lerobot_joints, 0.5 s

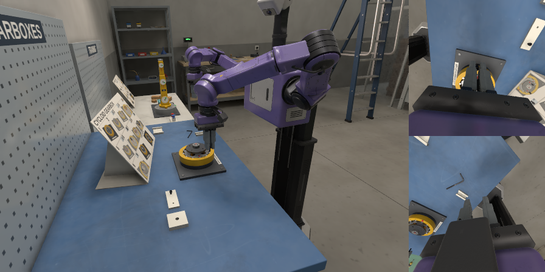R joints 147 69 53 127 77 114 -121, 379 -262 202, 0 0 -100, -70 -71 0, 26. L joints 145 40 32 107 -32 -81 -28, 486 243 140, 0 1 -100, 100 0 0, 9. Torso joints 717. Base. Camera 739 952 514, -29 -87 -41, -94 33 -3
{"right_j1.pos": 146.9, "right_j2.pos": 69.0, "right_j3.pos": 53.2, "right_j4.pos": 126.8, "right_j5.pos": 77.0, "right_j6.pos": 114.4, "right_j7.pos": -120.7, "right_grip.pos": 27, "left_j1.pos": 145.2, "left_j2.pos": 40.2, "left_j3.pos": 32.2, "left_j4.pos": 107.0, "left_j5.pos": -31.7, "left_j6.pos": -80.6, "left_j7.pos": -28.4, "left_grip.pos": 9, "t1.pos": 717.3, "forward.pos": 0.0, "left.pos": 0.0, "turn_left.pos": 0.0}

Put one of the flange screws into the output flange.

{"right_j1.pos": 146.5, "right_j2.pos": 68.6, "right_j3.pos": 53.4, "right_j4.pos": 126.6, "right_j5.pos": 77.2, "right_j6.pos": 114.1, "right_j7.pos": -120.4, "right_grip.pos": 27, "left_j1.pos": 145.5, "left_j2.pos": 40.5, "left_j3.pos": 31.9, "left_j4.pos": 107.4, "left_j5.pos": -31.9, "left_j6.pos": -80.6, "left_j7.pos": -28.4, "left_grip.pos": 0, "t1.pos": 717.3, "forward.pos": 0.0, "left.pos": 0.0, "turn_left.pos": -2.3}
